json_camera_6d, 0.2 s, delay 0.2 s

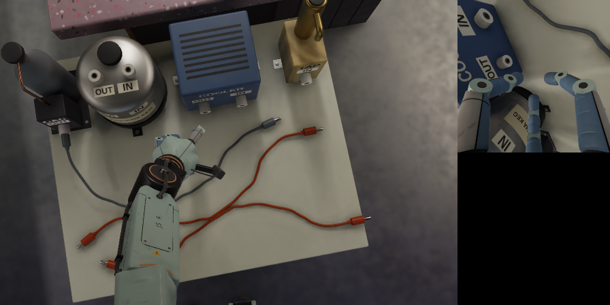R -91 -23 1018, 14 -35 92, -67 66 35, 36, tips 0 -26 146, 22 13 146, -22 13 146. Base. Camera 1096, 0 -12 -99
{"arm": {"position": [-0.091, -0.023, 1.018], "rotation": [0.733, 0.664, 0.145, -0.666, 0.658, 0.351], "gripper": 0.036, "thumb": [0.000, -0.026, 0.146], "index": [0.022, 0.013, 0.146], "middle": [-0.022, 0.013, 0.146]}, "base": [0.000, 0.000, 0.000]}

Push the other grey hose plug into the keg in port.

{"arm": {"position": [-0.015, -0.040, 1.030], "rotation": [0.607, 0.793, -0.058, -0.610, 0.511, 0.605], "gripper": 0.036, "thumb": [0.000, -0.026, 0.146], "index": [0.022, 0.013, 0.146], "middle": [-0.023, 0.013, 0.146]}, "base": [0.000, 0.000, 0.000]}
